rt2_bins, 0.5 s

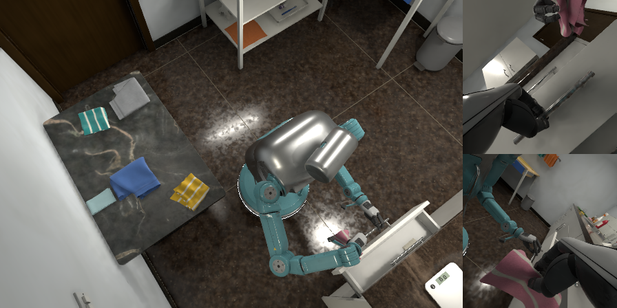R 531 -53 841, 0 0 -100, 2 100 0, 4, tips 15 30 124, 21 48 125, 4 49 125. L 568 167 657, 90 -6 -43, -43 2 -90, 0, tips 15 -40 123, 21 -52 126, 5 -50 123. Base. Camera 407 -558 2409, -31 19 -93, 59 81 -3

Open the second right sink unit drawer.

0 128 128 128 128 128 128 255 128 128 128 128 128 128 128 128 128 88 128 128 128 128 128 255 128 128 128 128 128 128 128 128 128 128 128 128
